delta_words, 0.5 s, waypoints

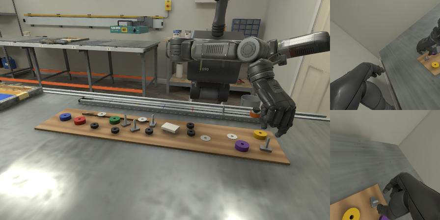R 303 265 458, 0 100 0, 39 0 -92, 17, tips 15 25 125, 15 69 126, 7 44 74, -10 40 66, -21 39 60. L 564 4 580, 0 100 0, 20 0 98, 96, tips 15 12 123, 21 -106 124, 4 -106 125, -13 -107 122, -28 -104 102. Base. Camera 337, 1 42 91, 100 -2 0

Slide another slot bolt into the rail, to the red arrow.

R down 14 near 1 tipaway 0 close 4t500504500i500496500m500499499r500500499l501500500 L right 0 B500500500
